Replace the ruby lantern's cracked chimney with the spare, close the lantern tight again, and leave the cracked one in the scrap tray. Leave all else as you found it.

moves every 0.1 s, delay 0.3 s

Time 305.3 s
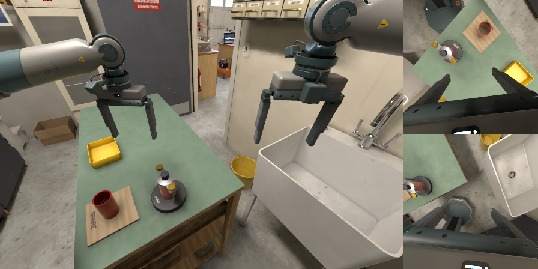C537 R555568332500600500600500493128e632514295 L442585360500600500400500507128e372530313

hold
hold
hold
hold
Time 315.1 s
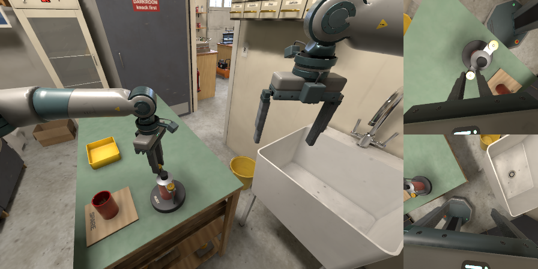C536 R555568332500600500600500493128e631514296 L460615350499600500462500407031e380542323

L500499499500566500500e500505501
L500499499500566500500
L500499499500567500500
L500500498500567500500e501504501
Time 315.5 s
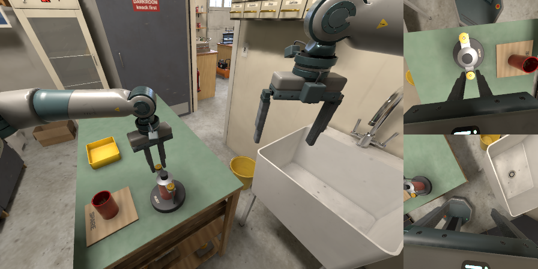C536 R555568332500600500600500493128e631514296 L460615350499600500412500453031e379544323

L500499499500567500500
L500499499500563500500
L500499499500544500500
L500499499500520500489
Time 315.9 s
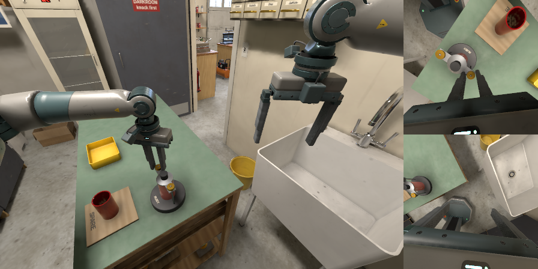C536 R555568332500600500600500493128e631514296 L460615350500600500404500528031e379545323

L500499499500485500500e502497501
L500499499500456500500
L500499498500438500500
L500499498500431500500
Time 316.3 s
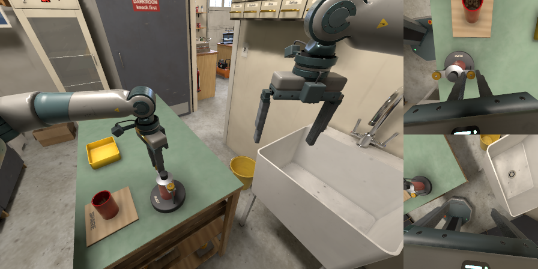C536 R555568332500600500600500493128e631514296 L460615350500600500434500575024e379546323

L500499498500429500494e503495501
L500499498500429501500
L500499498500429501500
L500499498500429500500e503495501
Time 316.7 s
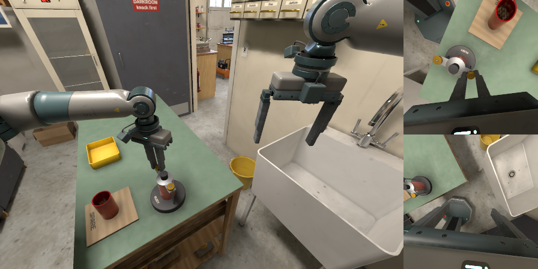C536 R555569332500600500600500493128e631514296 L460615350500600500403500526024e379545323

L500499498500429500500
L500499498500429500500
L500499498500429500500e503496501
L500499498500429500500
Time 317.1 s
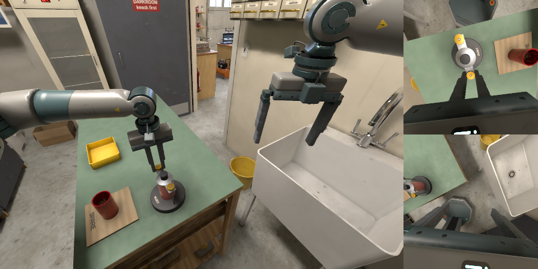C536 R555569332500600500600500493128e631514296 L460615350500600500416500446024e379543323

L500499498500429500500
L500499498500429500500e501495500
L500499498500429500500
L500499498500429500500
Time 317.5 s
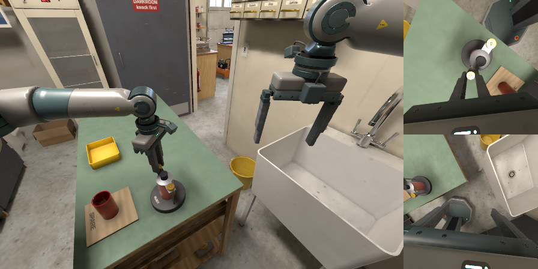C536 R555569332500600500600500493128e631514296 L460615350500600500483500401024e380541323

L500499498500429500500e500493499
L500499497500429500500
L500499497500429500500
L500499497500429500500
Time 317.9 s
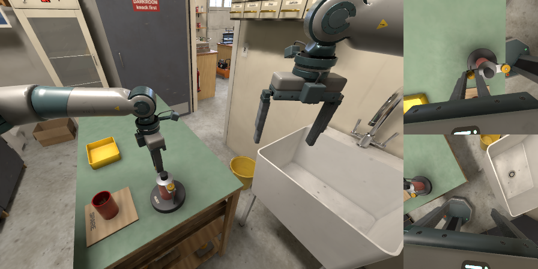C536 R555569332500600500600500493128e631514296 L460615350500600500562500421024e380540323

L500499497500429500500e501496500
L500499497499429500500
L500499497499429500500e502492500
L501499497499429499500
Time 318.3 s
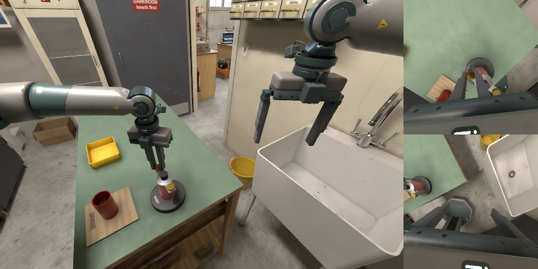C536 R555569332500600500600500493128e631514296 L460615350500600500600500493024e380538322

L501499498500429500500
L501499498500433500500
L501499498500452500500e502494500
hold
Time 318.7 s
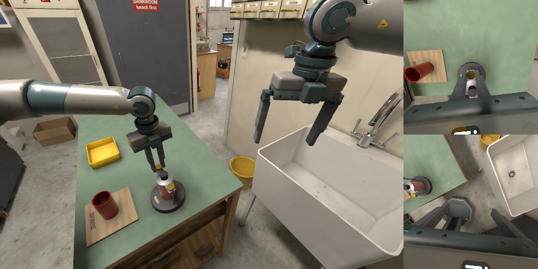C536 R555569332500600500600500493128e631514296 L460615350500600500565499576024e380535322

hold
hold
hold
L501499498500523500510
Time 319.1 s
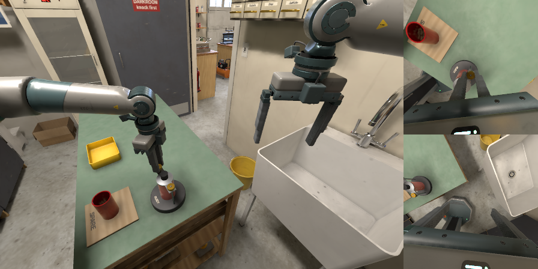C536 R555568332500600500600500493128e631514296 L460615350500600501518499598024e381533322

L501499498500546500507
L500499498500565500500
L500499499500570500500e500508502
L499499499500571500500
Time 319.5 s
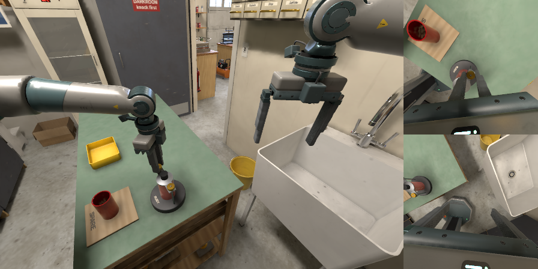C536 R555568332500600500600500493128e631514296 L460615350500600500529500596033e380534322

L500499499500571500500
L500499499500571499500e499508501
L500499499500571499500
L499500499500570500500
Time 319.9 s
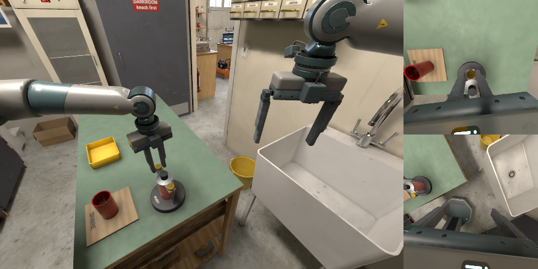C536 R555568332500600500600500493128e631514296 L460615350500600500584500554031e380536322

L500500499500570500500e501505502
L500499499500571500500
L500499499500571500500
L500499499500571500500
